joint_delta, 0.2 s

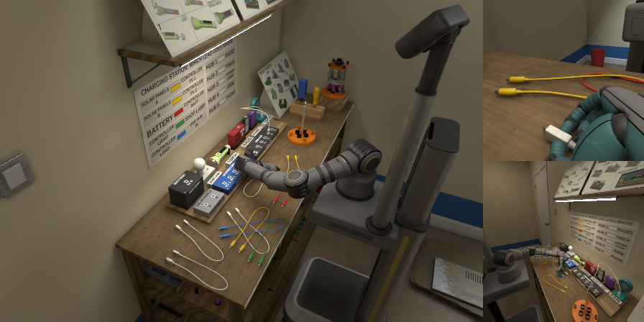R joints -50 107 -82 73 48 90 167, 453 -99 -2, 14 -73 -67, -98 -18 0, 1, tips 15 28 90, 16 47 91, 5 37 61. Torso joints 571. Base. Camera -20 1101 1002, 38 -71 -60, -88 -47 0

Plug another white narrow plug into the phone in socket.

R500501500499500500501499t501511495i502490495m500500498 B500500500
